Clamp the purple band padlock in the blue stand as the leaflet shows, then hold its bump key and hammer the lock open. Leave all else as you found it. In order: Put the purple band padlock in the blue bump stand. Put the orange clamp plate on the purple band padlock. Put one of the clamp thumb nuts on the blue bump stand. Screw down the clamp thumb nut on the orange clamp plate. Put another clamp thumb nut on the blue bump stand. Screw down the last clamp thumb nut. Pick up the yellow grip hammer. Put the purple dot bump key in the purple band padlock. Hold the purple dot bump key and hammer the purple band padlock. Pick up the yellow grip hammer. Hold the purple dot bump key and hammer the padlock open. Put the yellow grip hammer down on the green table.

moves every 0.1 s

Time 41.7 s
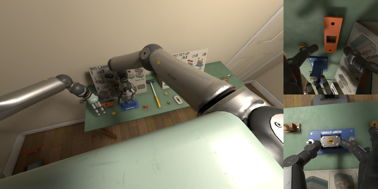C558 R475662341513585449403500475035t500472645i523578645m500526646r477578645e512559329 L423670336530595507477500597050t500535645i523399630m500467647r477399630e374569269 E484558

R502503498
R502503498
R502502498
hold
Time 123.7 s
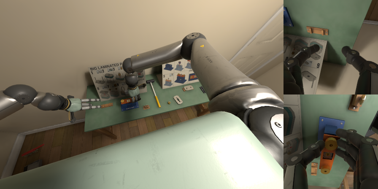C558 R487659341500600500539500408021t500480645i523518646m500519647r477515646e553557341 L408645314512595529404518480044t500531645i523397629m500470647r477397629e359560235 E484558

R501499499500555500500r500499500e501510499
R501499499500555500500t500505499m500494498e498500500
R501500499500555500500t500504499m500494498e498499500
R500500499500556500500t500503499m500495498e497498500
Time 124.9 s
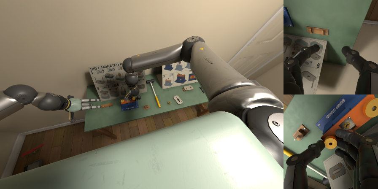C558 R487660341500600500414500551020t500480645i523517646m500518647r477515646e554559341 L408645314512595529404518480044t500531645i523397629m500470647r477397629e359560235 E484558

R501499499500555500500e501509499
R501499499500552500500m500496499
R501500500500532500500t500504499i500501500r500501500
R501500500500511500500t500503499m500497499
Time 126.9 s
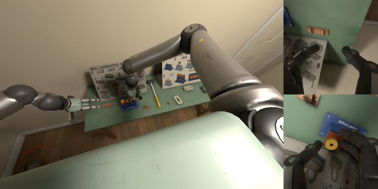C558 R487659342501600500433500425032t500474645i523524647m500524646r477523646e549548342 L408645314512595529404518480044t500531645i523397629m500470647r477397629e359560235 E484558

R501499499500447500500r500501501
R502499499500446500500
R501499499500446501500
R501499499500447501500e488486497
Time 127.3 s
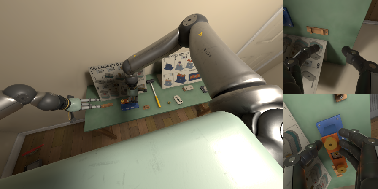C558 R487659341501600500508500400032t500474645i523524647m500524646r477524647e546541341 L408645314512595529404518480044t500531645i523397629m500470647r477397629e359560235 E484558

R502499499500445500500e492491498
R502499499500446500500e496498499
R501500499500446501500e499503500
R501499500500447501500e499500500
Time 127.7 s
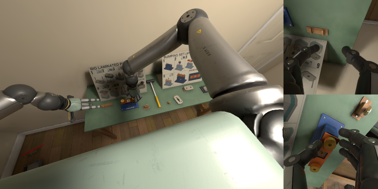C558 R487659341501600500579499438032t500474645i523524647m500524646r477524647e544538340 L408645314512595529404518480044t500531645i523397629m500470647r477397629e359560235 E484558

R502499500500447501500e500499500
R501499499500445501500e500502500
R501499499500446500500e499500500
R501500499500446500500e498502500
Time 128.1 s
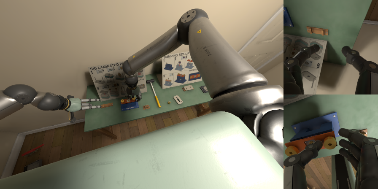C558 R487659341501600500599499515032t500474645i523524647m500524646r477524647e544538340 L408645314512595529404518480044t500531645i523397629m500470647r477397629e359560235 E484558

R501499500500446501500e499502500
R501500500500445501500e500501500
R501499499500447501500
R501499498500447500500
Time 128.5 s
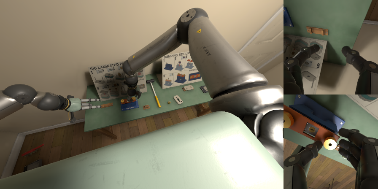C558 R486659341500600500557500582032t500474645i523524647m500524646r477524647e543537340 L408645314512595529404518480044t500531645i523397629m500470647r477397629e359560235 E484558

R501499499500449500500
R502499499500468500500
hold
R502499500500499501500
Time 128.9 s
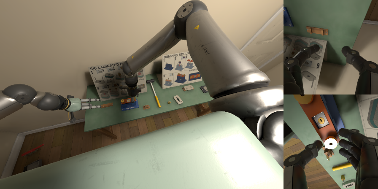C558 R487659342501600500512500599032t500474645i523524647m500524646r477524647e540533339 L408645314512595529404518480044t500531645i523397629m500470647r477397629e359560235 E484558

hold
hold
Rt500503500i500497500m500499501r500497500
Rt500506500i500494500m500496501r500494500
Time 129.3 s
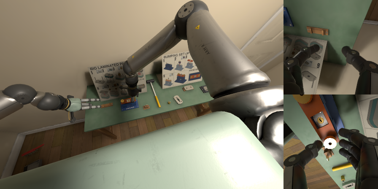C558 R487659342500600500512500599031t500475645i523523647m500524646r477524647e540533339 L408645314512595529404518480044t500531645i523397629m500470647r477397629e359560235 E484558

hold
R501500499t500505500m500494500r500496500
Rt500504498i500498499m500498499r500498499
Rt500502500i500499500m500497500r500499500
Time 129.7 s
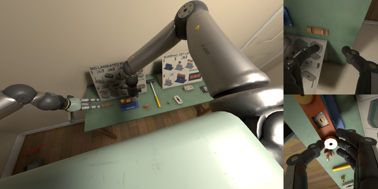C558 R487659342500600500512500599023t500479645i523518647m500520647r477518647e540533339 L408645314512595529404518480044t500531645i523397629m500470647r477397629e359560235 E484558

R501499500500504500500
R501499500500523500500t500502499m500498499
R501500500500543500500t500506498i500498499m500498499r500498499
R502500500500553499500t500505498
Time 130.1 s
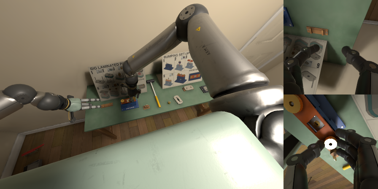C558 R487659342500600500544500590021t500480645i523517647m500519647r477518647e543536340 L408645314512595529404518480044t500531645i523397629m500470647r477397629e359560235 E484558

R502499500501555499500
R502499500501556500500
R502499500500556500500r500499500
R502500500500556500500i500499500m500498499
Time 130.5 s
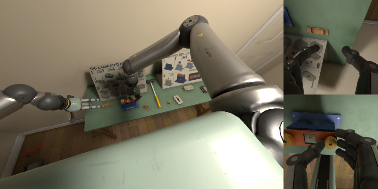C558 R487659341500600500596500528021t500480645i523516646m500519647r477516646e547543341 L408645315512595529404518480044t500531645i523397629m500470647r477397629e359560235 E484558

R502500500500555500500t500505498
R502499500500556499500t500505499
R502499500500555499500e504513500
R502500500501555499500
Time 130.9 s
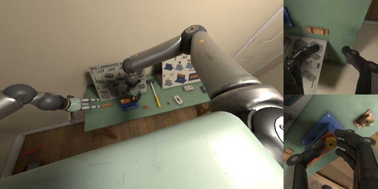C558 R486659341500600500585499448021t500480645i523515646m500519646r477516646e551550342 L408645314512595529404518480044t500531645i523397629m500470647r477397629e359560235 E484558

R503500499500555500500t500504499
R503500499500555500500t500503499
R502500499500555500500t500502499i500501500m500498500
R502499499500556500500r500501500e501511499
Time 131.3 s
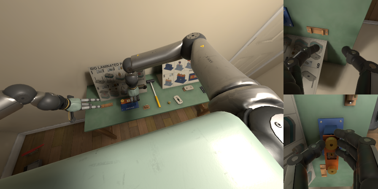C558 R487659342500600500519500402021t500481645i523515646m500520647r477516646e554557341 L408645314512595529404518480044t500531645i523397629m500470647r477397629e359560235 E484558

R501499499500556500500
R501500499500555500500m500497499e497501500
R500500499500556500500e496499500
R500499500500555500500i500499500m500496499r500499500e497498500
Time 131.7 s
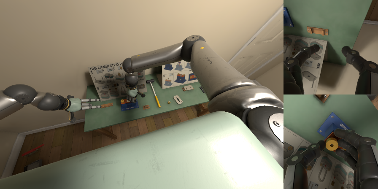C558 R487659341501600500440500420022t500481645i523516646m500521647r477516646e554558341 L408645314512595529404518480044t500531645i523397629m500470647r477397629e358560235 E484558

R500499500500555500500t500503499m500495499
R501499500500555500500m500494499e498500500
R502499499500556500500m500495499e499500500
R501499499500554500500m500496499e499499500
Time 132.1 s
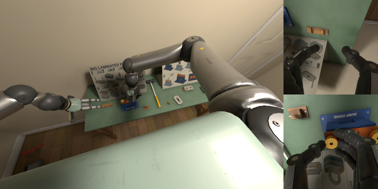C558 R487660342501600500400501492021t500481644i523515646m500520647r477515646e554559341 L408645314512595529404518480044t500531645i523397629m500470647r477397629e359560235 E484558

R501500499500554500500t500502500e499500500
R501499499500555500500m500497499e498501500
R501499499500555500500t500501500i500501500r500501500e498500500
R501500500500555500500
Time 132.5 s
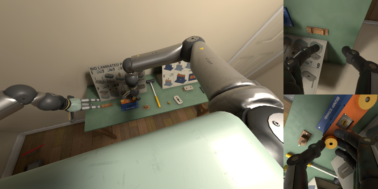C558 R487659341501600500426501568021t500481645i523515646m500520647r477515646e554559341 L408645314512595529404518480044t500531645i523397629m500470647r477397629e359560235 E484558

R501500500500551500500e501509499
R501499500500533500500
Rt500503499
hold
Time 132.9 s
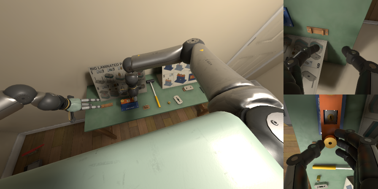C558 R487659342501600500468501595022t500479645i523516646m500519647r477516646e554561341 L408645314512595529404518480044t500531645i523397629m500470647r477397629e358560235 E484558

R500500499
hold
R500499499500494500500t500501500m500499500
R500499499500485500500t500499500m500501500
R500499499500469501500i500501500r500501500
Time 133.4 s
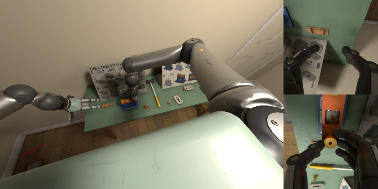C558 R486659342501600500458501591022t500479645i523516646m500519647r477516646e554560341 L408645314512595529404518480044t500531645i523397629m500470647r477397629e358560235 E484558

R501500499500454501500t500499500i500502500m500501500r500502500e497489501
R502500499500447500500t500498500i500502500m500502500r500502500
R501499499500446500500t500497500i500504500m500504500r500504500
R501499499500446501500t500495500i500504500m500504500r500504500e494485501
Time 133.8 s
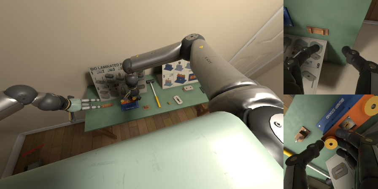C558 R486660341501600500407501538027t500477645i523518646m500522647r477519646e552556342 L408646314512595529404518480044t500531645i523397629m500470647r477397629e359560235 E484558

R501499499500446501500t500497500i500504500r500504500
R502499499500447500500i500503501m500501500
R502499499500447500500i500503501r500502501
R501499499500446501500e492485499
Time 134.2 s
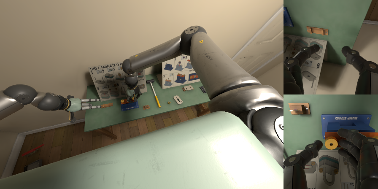C558 R487659341501600500409501459032t500474645i523523647m500524647r477522646e550550342 L408645314512595529404518480044t500531645i523397629m500470647r477397629e359560235 E484558

R501499499500446501500 Le501501503
R502499499500445500500r500501500
R501499500500446500500
R502500498500447500500
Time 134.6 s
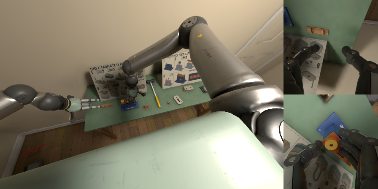C558 R487659341501600500468500405032t500474645i523524647m500524647r477524647e546542341 L408645314512595529404518480044t500531645i523397629m500470647r477397629e359560235 E484558

R501498500500446501500
R501499499500446501500e493493498
R501499499500445501500e496497499
R502500499500447500500e498501500
